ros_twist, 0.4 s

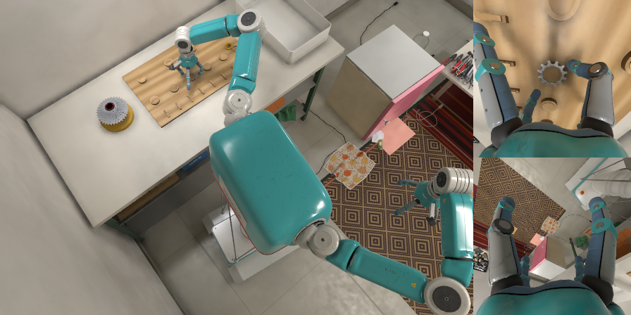R 376 -305 282, 0 0 -100, 0 100 0, 126, tips 0 -73 123, 72 0 123, 0 72 123, -72 0 123. L 21 662 48, -3 -5 -100, -86 51 0, 62, tips 0 38 123, 96 0 109, 0 -38 123, -96 0 108. Base. Camera -237 -268 1332, 17 33 -93, 87 -49 -1

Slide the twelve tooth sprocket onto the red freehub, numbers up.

right_twist: {linear: {x: 0.000, y: 0.000, z: 0.000}, angular: {x: 0.00, y: 0.00, z: 0.00}}
right_gripper: {position: 0.126}
right_thumb: {thumb_x: 0.000, thumb_y: 0.000, thumb_z: 0.000}
right_index: {index_x: 0.000, index_y: 0.000, index_z: 0.000}
right_middle: {middle_x: 0.000, middle_y: 0.000, middle_z: 0.000}
right_ring: {ring_x: 0.000, ring_y: 0.000, ring_z: 0.000}
left_twist: {linear: {x: 0.001, y: -0.001, z: 0.007}, angular: {x: 0.02, y: 0.00, z: 0.55}}
left_gripper: {position: 0.062}
left_thumb: {thumb_x: 0.000, thumb_y: 0.000, thumb_z: 0.000}
left_index: {index_x: 0.000, index_y: 0.000, index_z: 0.000}
left_middle: {middle_x: 0.000, middle_y: 0.000, middle_z: 0.000}
left_ring: {ring_x: 0.000, ring_y: 0.000, ring_z: 0.000}
cmd_vel: {linear: {x: 0.000, y: 0.000}, angular: {z: 0.000}}
